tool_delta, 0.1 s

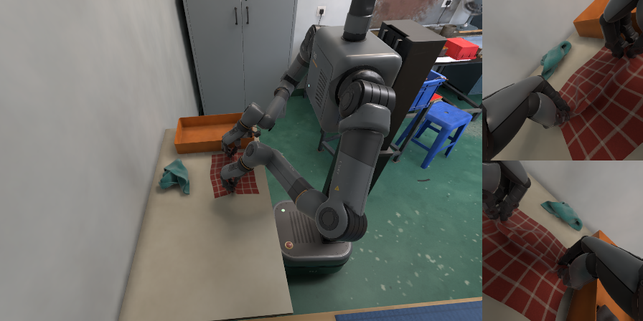R -74 748 784, -1 100 -1, -98 -1 -19, 0, tips 17 46 120, 24 58 125, 6 56 125, -13 50 121. L -70 749 608, 0 100 0, 100 0 -8, 0, tips 16 -38 124, 24 -51 125, 6 -50 125, -13 -47 121. Base. Camera 780, -3 71 70, 100 4 0

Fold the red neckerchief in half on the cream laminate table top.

R501500489500500500500t503522489i498479491m500490495r500500500 L501500489t506464482i498523489m500510494r500500500 B500500500
